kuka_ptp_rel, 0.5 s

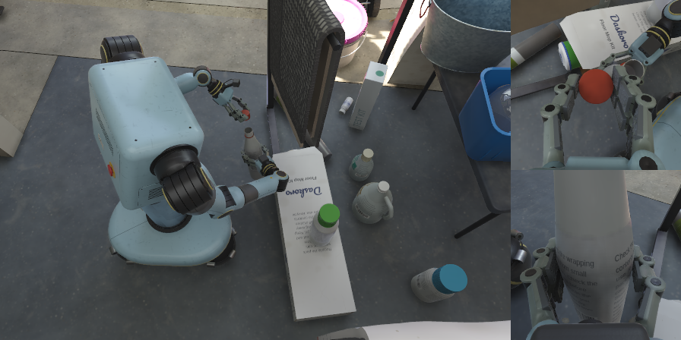R joints 27 -10 52 -118 76 63, 419 70 288, -5 93 -36, 100 5 -2, 73. L joints 0 14 121 51 -67 143, 439 151 442, 44 -61 -66, -69 -70 19, 38. Torso joints 97. Camera 117 -644 1773, 17 38 -91, 88 -46 -3

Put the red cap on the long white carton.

R: PTP_REL {A1 -18.25, A2 10.99, A3 25.68, A4 17.51, A5 -2.87, A6 5.17}
R: GRIP(63.5)
L: PTP_REL {A1 3.54, A2 -7.32, A3 -7.54, A4 -4.09, A5 -2.66, A6 -9.99}
L: GRIP(28.9)
